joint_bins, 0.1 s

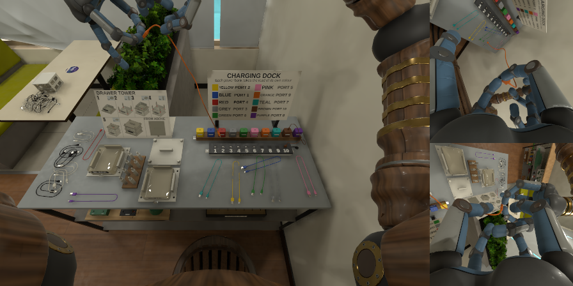R joints 26 101 -60 96 115 -74 33, 618 141 729, 0 71 -71, 71 50 50, 56, tips 0 -38 179, 38 0 179, 0 38 179, -38 0 179. L joints 59 91 -57 101 127 -89 -127, 619 199 673, 0 -67 -74, 100 -1 1, 5, tips 0 12 163, 115 0 177, 0 -13 162, -115 0 177. Torso joints 509. Base. Head 0 54. Camera 112 2 883, 58 0 -81, 0 -100 0

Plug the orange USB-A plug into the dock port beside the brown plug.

128 128 128 128 128 128 128 74 128 128 128 128 128 128 128 128 128 128 128 128 128 128 128 128 128 128 128 0 128 128 128 128 128 128 128 128 128 128 128 128 128 128 128 128 128 128
